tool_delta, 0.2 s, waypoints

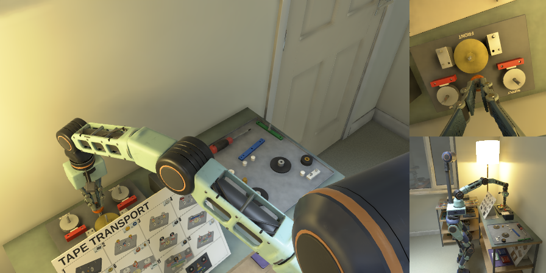R -327 950 697, -1 100 0, -78 0 -63, 12. Base. Camera 1056, 0 70 72, 100 0 0

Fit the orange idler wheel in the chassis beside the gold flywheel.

R500500503500500500496 B500500500
